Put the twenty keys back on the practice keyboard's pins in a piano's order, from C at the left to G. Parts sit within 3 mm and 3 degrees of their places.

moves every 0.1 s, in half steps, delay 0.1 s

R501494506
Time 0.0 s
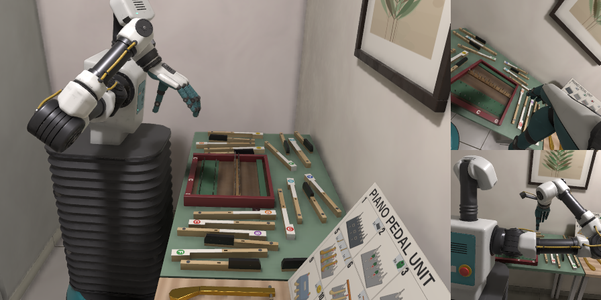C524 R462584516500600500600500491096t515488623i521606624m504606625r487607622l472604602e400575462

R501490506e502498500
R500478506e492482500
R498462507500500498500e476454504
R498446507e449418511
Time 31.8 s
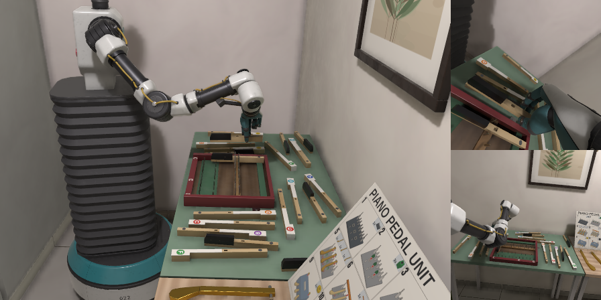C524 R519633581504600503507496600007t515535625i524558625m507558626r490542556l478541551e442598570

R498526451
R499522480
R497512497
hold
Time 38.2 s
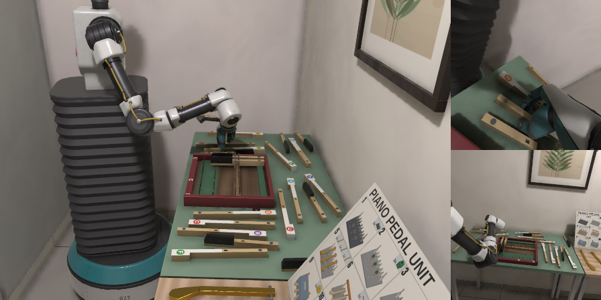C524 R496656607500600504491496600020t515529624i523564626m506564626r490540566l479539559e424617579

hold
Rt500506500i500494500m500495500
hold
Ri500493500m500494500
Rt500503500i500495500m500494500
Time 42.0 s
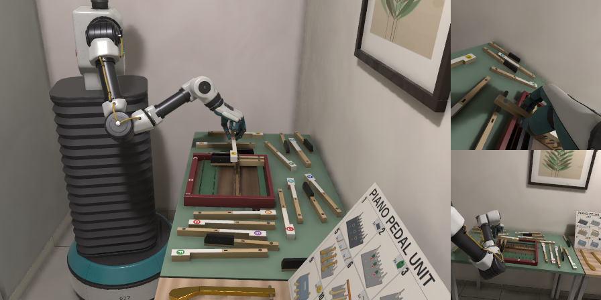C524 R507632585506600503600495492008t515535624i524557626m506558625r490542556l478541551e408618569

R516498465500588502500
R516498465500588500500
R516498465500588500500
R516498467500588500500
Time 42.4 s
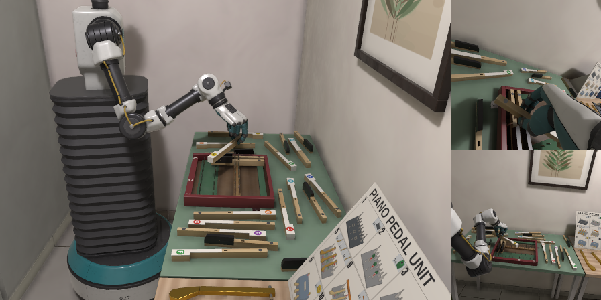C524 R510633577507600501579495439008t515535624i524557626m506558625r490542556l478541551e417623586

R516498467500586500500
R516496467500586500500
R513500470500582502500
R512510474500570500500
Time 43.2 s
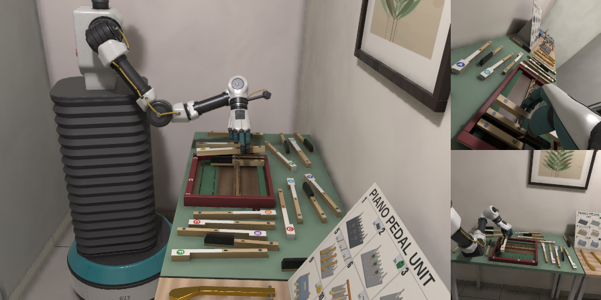C524 R516637566505600495497496400008t515535624i524557626m506558625r490542556l478541551e438615599

hold
hold
hold
hold
R499502502499500502500
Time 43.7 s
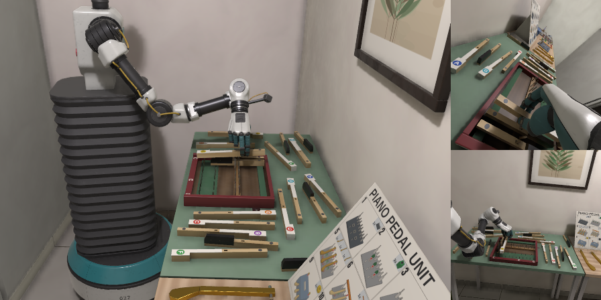C524 R516639566505600496495496400008t515535624i524557626m506558625r490542556l478541551e438615599

R500508500
R500512500499500502500
R498510500
R496508501500500498500
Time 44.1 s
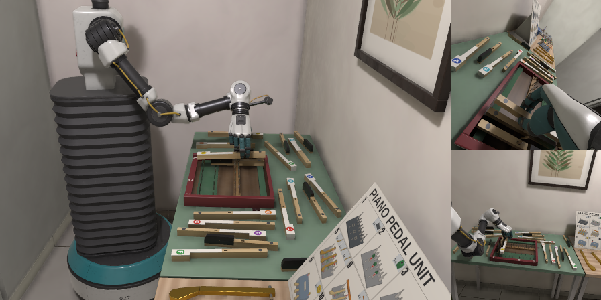C524 R516641565504600495495495400008t515535624i524557626m506558625r490542556l478541551e438615599

R496506501501500496500
R496506501500500494500
R496506501500500492500
R497504503
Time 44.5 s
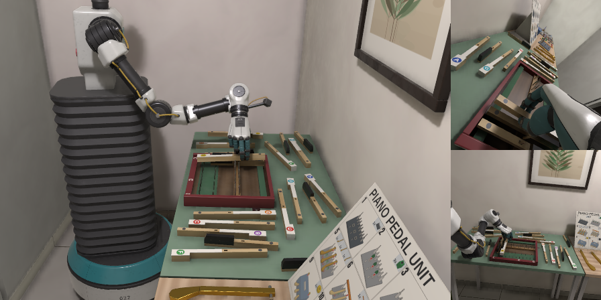C524 R516643565506600495495496400008t515535624i524557626m506558625r490542556l478541551e436616599

R497502503499500496500
R497502503499500496500
R496504501499500496500
R496502501501500496500
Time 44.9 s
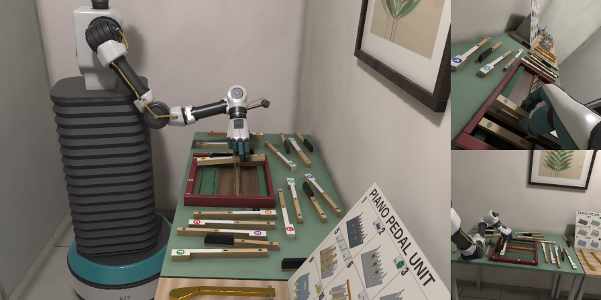C524 R516645566510599495495495400008t515535624i524557626m506558625r490542556l478541551e435617599

hold
hold
hold
hold
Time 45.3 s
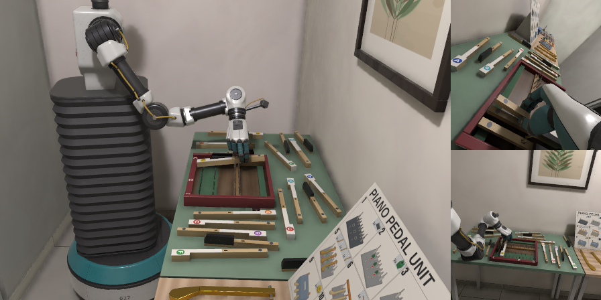C524 R516645565511599495495496400008t515535624i524557626m506558625r490542556l478541551e434618599

Rt502508498i499495499m500496499
Rt501500500i500499500m500499500
Rt500498500i500502500m500502500
Rt500496500i500504500m500504500
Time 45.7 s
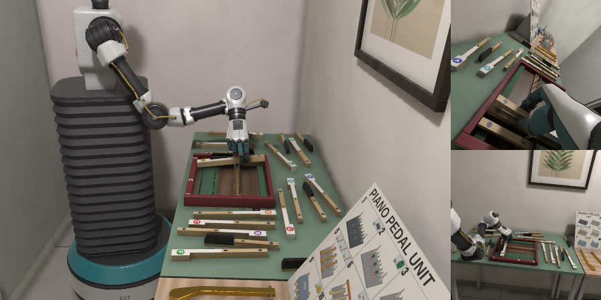C524 R516645565511599495495496400010t515533625i524558626m506559626r490542556l478541551e434618599

Ri500504499m500504499
Rt500498500i500505500r500500501l500500501
Ri500502500r500500503l500499504
Rt500501500i500501500r500499503l500499503
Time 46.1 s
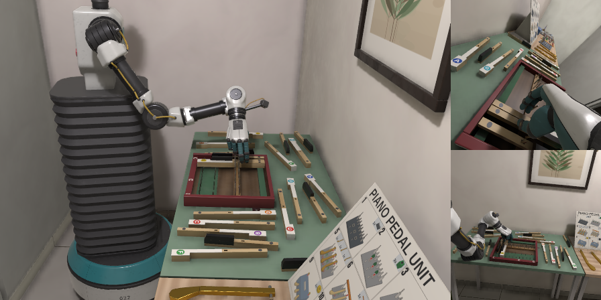C524 R516645565511599495495496400018t515530625i524563626m506563625r490542557l478541551e434618599

Rr500498507l501498505
Rr500499505l501500503
R498488500r500499504l500501503
R498474500i500499500r500500502l500500502
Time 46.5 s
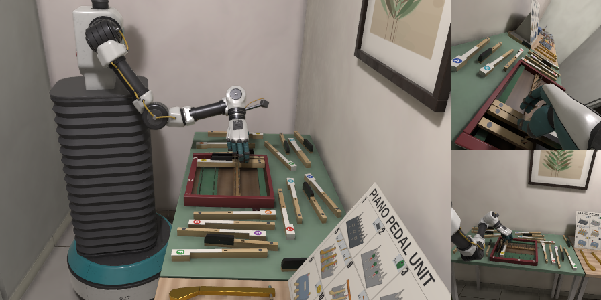C524 R516645565511599495495496400017t515531625i524563626m506563625r490540563l478540556e434618599

R497456495t500498500i500501500m500501501r500500502
R492448485m500501501
R486454460499498502500m500501500l501500501
R475472426499498504500l501500501
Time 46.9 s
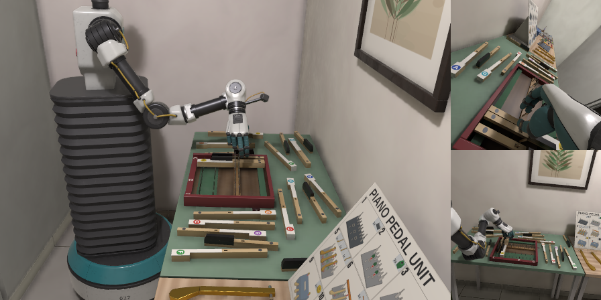C524 R515638563511599495495496400020t515529625i524564626m506564626r490540566l478540558e435617597

R466488395500496506500
R461494376501496506500l500499501
R456496367501496506500
R456494365500496506500
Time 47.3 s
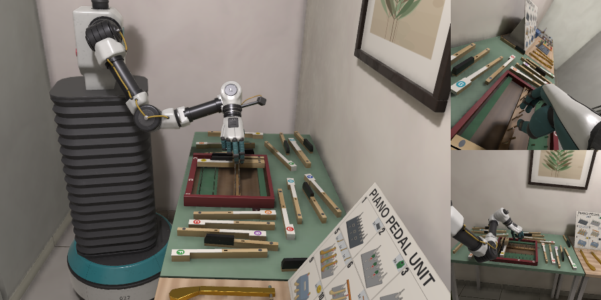C524 R509636543507600496497496400020t515529625i524564626m506564625r490540566l479539560e430614581

R457494369500496506500
R458494366500496506500
R458498366499496504500
R459504368499496504500
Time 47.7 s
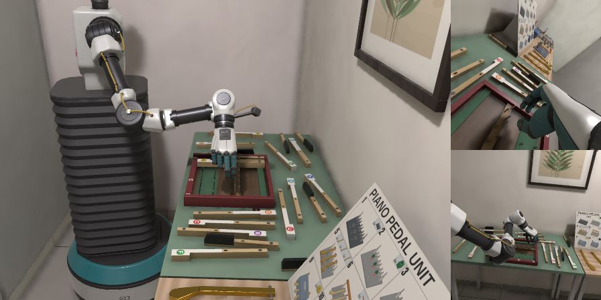C524 R501636517503600496500496400020t515529625i524564626m506564625r490540566l478539560e421605559

R463520384499496504500t500502500i500498500m500498500
R469540403499496504500
R478550437m500499500
R488542468
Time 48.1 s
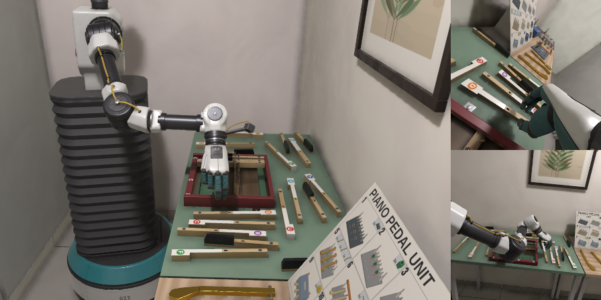C524 R495642495500600496503496400017t515531625i524563626m506563625r490540566l478539560e415596547

R494526491498500500500
hold
hold
hold
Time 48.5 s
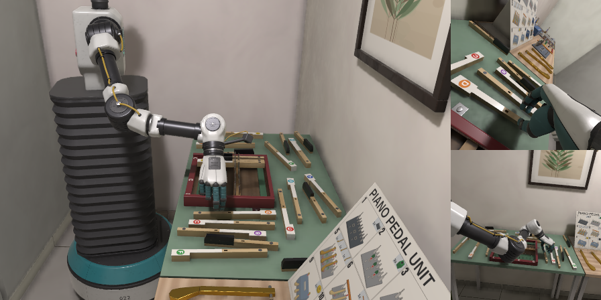C524 R494646492500600496503496400017t515531625i524562626m506563625r490540566l478539560e416597549

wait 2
R499506504t500498500i500502500m500502500
R497514505
R498526507
R497530505
